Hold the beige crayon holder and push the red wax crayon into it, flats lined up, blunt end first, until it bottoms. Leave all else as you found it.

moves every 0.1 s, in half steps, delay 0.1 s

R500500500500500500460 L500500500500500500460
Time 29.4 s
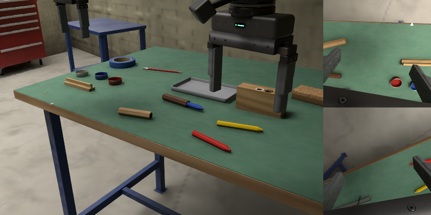C524 R531551367500600500435500576110e518465309 L439542470500600500435500576110e379458463

R500502503500496500460 L504504499501504499460
R500508508503490500460 L510512496500510497460
R502514517504480499460 L516524493500518494460
R502520523506472500460 L523534492500526492460
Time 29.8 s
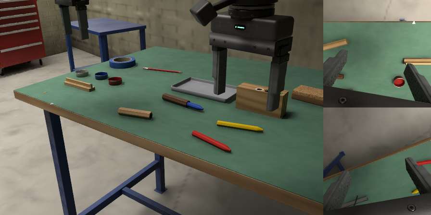C524 R531553369500600502429499571073e518466310 L441545470502600501440501580077e380460464

R502524528506468500463 L527542491502532490469
R504526530507466499500 L530544491503534489500
R504526530507464499500 L531546489502534487500
R504526530507464499500 L530544488502534487500
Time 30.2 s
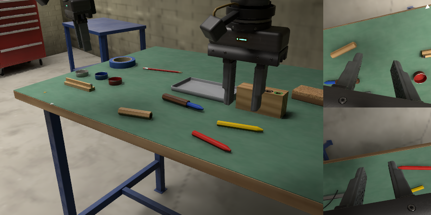C524 R532558375499600506414497551036e519470313 L447554468510600500461504592046e381465466

R502526531507464499500 L530546488502534487500
R502526531507464499500 L530544488502534487500e511524506
R504526530508464500500 L530544488500534489500
R504526530508464500500e498514518 L531544487502536487500
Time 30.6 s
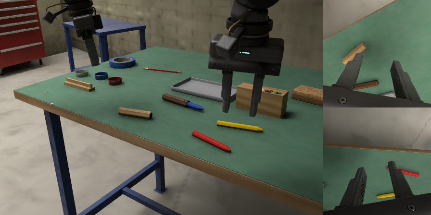C524 R532563382498599511404495527036e519473317 L454563465518598498486505599046e384471467

R501528530507464499500e495512521 L531546487502536487500
R502526531507464499500e498520521 L530544488503534489500e510546510
R502524531507464499500e502530517 L530544488503534489500e510550510
R502526531508464500500 L530544488502534487500e510542507
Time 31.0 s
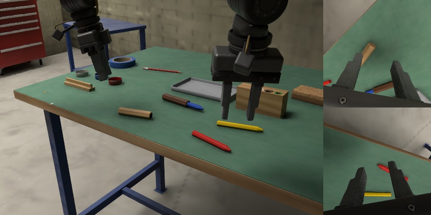C524 R533569388495599515400495499036e518478322 L460573462525597494512503599046e386480469

R502526528507466499500 L530542488500534489500
R502526528507466499500 L527540488500532489500
R501524530507464499500 L521534488502526490500
R501526530507464499500e497534523 L516524493502518493500
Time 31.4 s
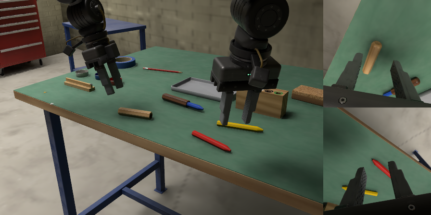C524 R533574394491598518403495477036e518481325 L466581460530595488533501594046e389485469

R501526530507464499500 L510512496502510496500
R502528528508464500500
R504524527507466499500
R502522526507468499500
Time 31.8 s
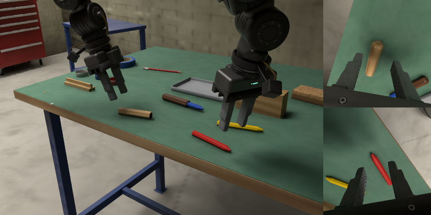C524 R534580400486597520413497452036e516488331 L467583459531594487539500592046e390488469

R500518523506474500500e487528527
R500516517504480499500e493524518
R501508510503488500500
hold
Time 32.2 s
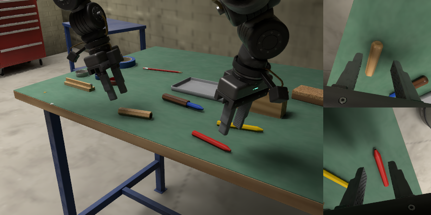C524 R534583404483596520423500436036e513494338 L467583459531594487539500592046e390488469

hold
hold
R499502501 L501502499
R494516506 L507510496
R487534510 L516522490
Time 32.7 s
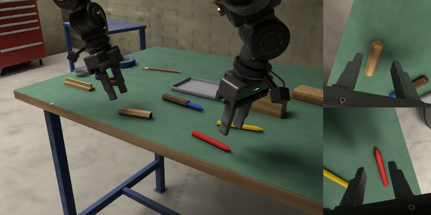C524 R534584405483596521423500436036e513495338 L467584459531594487539500592046e391489469

R481548515 L526534486
R483552517500500497500 L530542485499500501500
R486542514 L529540486
R490528510500500500464 L521532488
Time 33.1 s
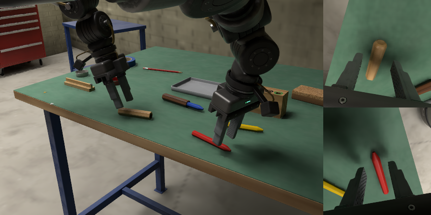C524 R530594408483597520423500436036e511502342 L473591456531594486539501592046e398495466

R494514506 L514522492
L511518495
L507510496
hold
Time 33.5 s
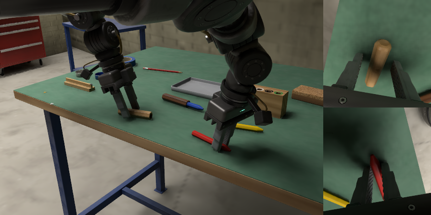C524 R529596409483596520423500436014e510504343 L476596455530594486539501592046e401499464

hold
L499500501500500500460
L499500501500500500460
L500500500500500500460
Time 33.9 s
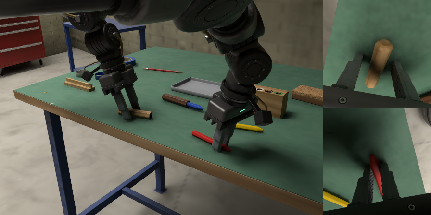C524 R529596409483596520423500436013e510504343 L476596455531594486539501592042e401499464

L500500500500500500472
hold
hold
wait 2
R499484501 L500482497
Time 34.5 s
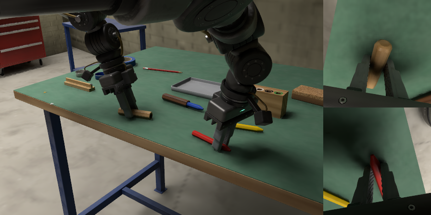C524 R529596409483596520423500436013e510504343 L476596455531594486539501592023e401499464

R496466501500498500500 L503462492500502500500e499468499
R486446505500494500500 L509444480501508499500e504456493
R474440511500488500500 L512442463500516500500e509456489
R464454518500478500500 L518460452500524500500
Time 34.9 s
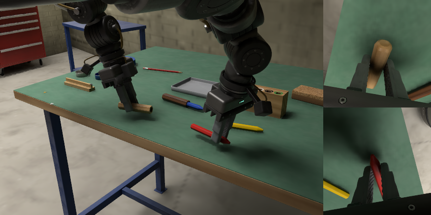C524 R527588410483596520425500434013e510496342 L477588452531594486542500591023e401491463

R457478522500472500500 L520484448500528500500
R453494526500472500500 L518498458500524500500
R456496529500478500500 L513500471500516500500
R463496525500488500500 L506500486500508500500
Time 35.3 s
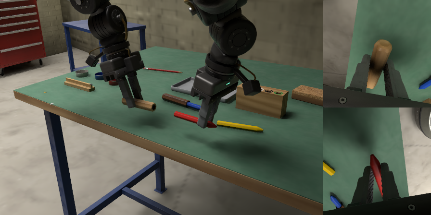C524 R518584414480596516439500421013e505494348 L481584442527594481558500582023e406490460

R470498518
R484500510
R494500503
R500500500
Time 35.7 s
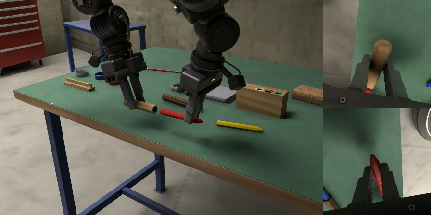C524 R513584418479597516441500419013e504494350 L481584441527594480559500581023e407490459

hold
R499500501
R490498507
R483498511
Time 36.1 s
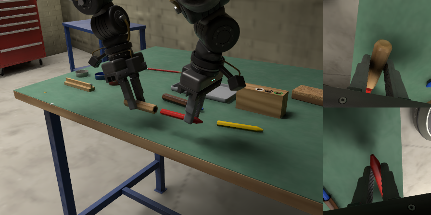C524 R513584418479597516441500419013e503494350 L482584441527594480559500581023e407490459

R480500514
R480500514
R481500512
R483500511
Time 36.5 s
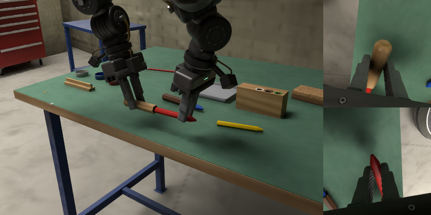C524 R509584421479597516441500419013e501494352 L481584441527594480559500581023e406490459

R489500508
hold
hold
hold
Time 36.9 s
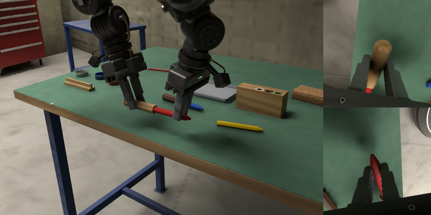C524 R507584422479596516441500419013e500494353 L481584441527594480559500581023e407490459

R490498507
R478498515
R468500522
R467500523
R464500523
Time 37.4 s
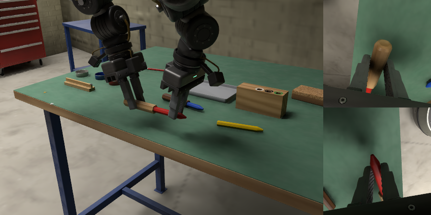C524 R503584425480597516441500420013e497495356 L481584442526594481559500581023e406490459

R464500523
R463500525
R466500522
R471500519
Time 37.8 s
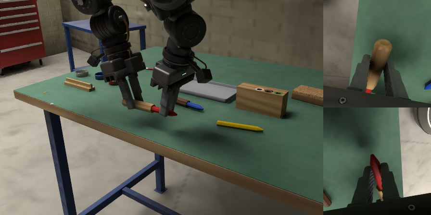C524 R498584429480597515440500420013e494495360 L480585442526595481559500581023e406489459

R476500515
R481500512
hold
hold
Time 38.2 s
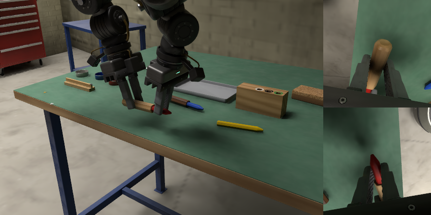C524 R496584431481597515440500420013e492496361 L480585443526595481559500581023e406489460

hold
R494500500
R502500496
R506500492
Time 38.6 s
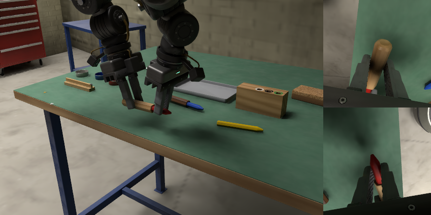C524 R497583430480597515440500420013e493495360 L481584442526595481559500581023e407489459

R509502492
R506502494
hold
L499498501499500499500
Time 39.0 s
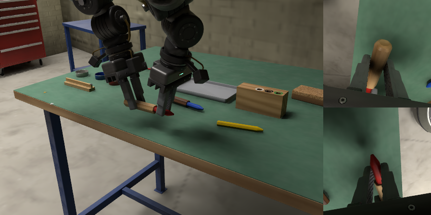C524 R498584429479597516441500419013e494496359 L482584441527594480559500581023e407490459

hold
R503500497500500500521
hold
hold
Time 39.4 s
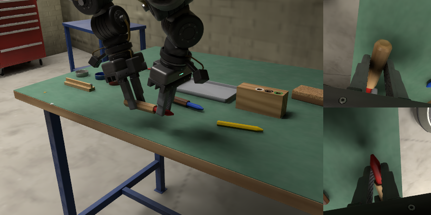C524 R498584429479597516441500420019e495496359 L482584441527594480559500581023e407490459

hold
hold
hold
R500496500
R506480494
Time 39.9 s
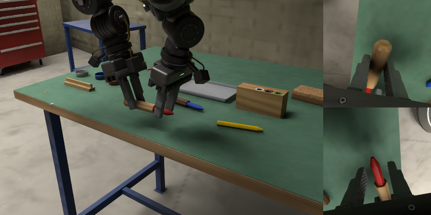C524 R498584429479597516441500419034e495496359 L482584441527594480559500581023e406490459

R514462489 L499500501
R530444477e522452474 L494502511500494500500
R542438468e528448465 L490506527500486500500
R542446468e523454467 L481512546500476500500
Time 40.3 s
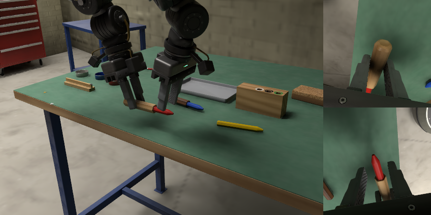C524 R502575426479597516441501420034e499487354 L481585443528594481557500582023e405490461

R530466477e513472479 L476518559499470501500
R517484489e506490492 L479534550499476501500
R506494497 L487548535500484500500
L494546514500492500500
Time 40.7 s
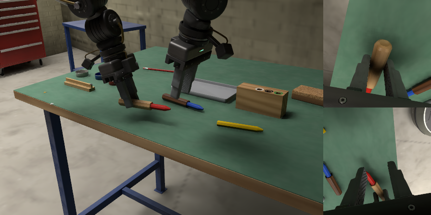C524 R508569422479596516441501419034e501483351 L477590453530594485541501591023e400496464

L497532503
L500514500
hold
hold
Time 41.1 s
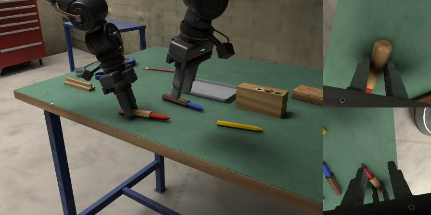C524 R508569422479596516441500419034e500484351 L476596455530594486539501592023e401499464

hold
L501500499500500500523
hold
hold
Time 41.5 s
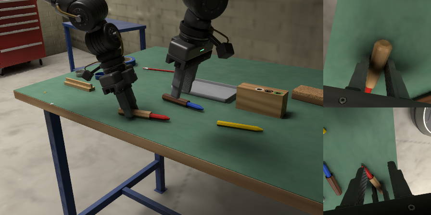C524 R508569422479597516441500419034e500484351 L476596455530594486539501592040e401499464

hold
L497498500
L496486501
L493468504
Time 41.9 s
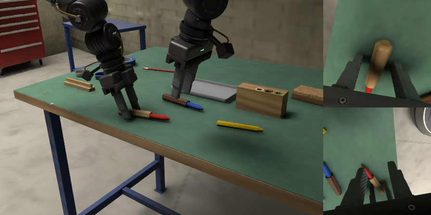C524 R508569422479597516441500419034e500484351 L476595455530594486539501592046e400498465

L489448505e481454507
L484432507
L484426507
L484428507
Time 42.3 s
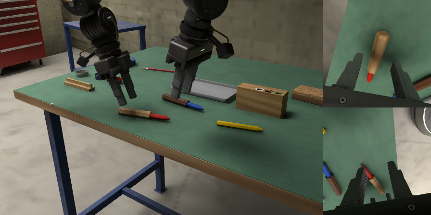C524 R508569422479596516441500419034e500484351 L473582456531594486539501592046e396488466

L486446505
L491464503
L496482501
hold
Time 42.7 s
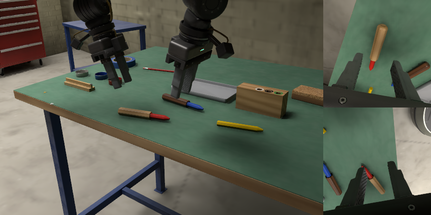C524 R508569422479597516441500419034e500484351 L471574457531594486539501592046e392483467

L500500500
hold
hold
hold
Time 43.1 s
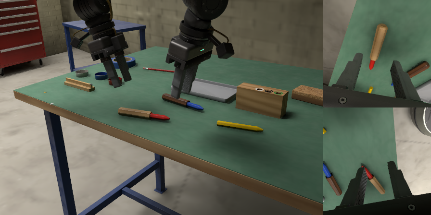C524 R508569422479597516441500419034e500484351 L471574457530594486539501592046e392483467

hold
hold
hold
hold
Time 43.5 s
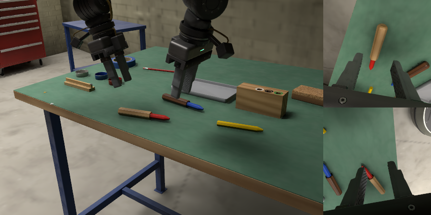C524 R508569422479597516441500419034e500484351 L471574457530594486539501592046e392483467

done
